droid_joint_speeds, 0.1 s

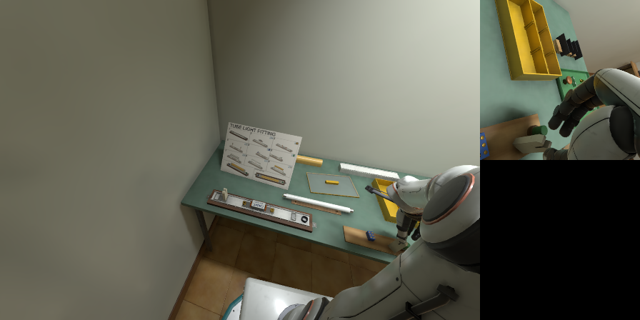R joints 35 9 123 -72 37 55, 427 -393 114, -28 -19 -94, 56 -83 0, 27, tips 21 42 177, 33 90 178, 9 91 178, -14 57 94, -30 55 84. Torso joints 478. Base. Camera 23 172 752, 73 15 -67, 20 -98 0

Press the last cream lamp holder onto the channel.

[0.02, 0.16, 0.07, -0.33, -0.12, 0.44, 0.80, 0.000, 0.000, 0.000, 0.000, 0.000, 0.000, 0.000, 0.000, 0.000, 0.000, 0.000, 0.000, 0.000, 0.000, 0.000, 0.000, 0.000, 0.000, 0.00]
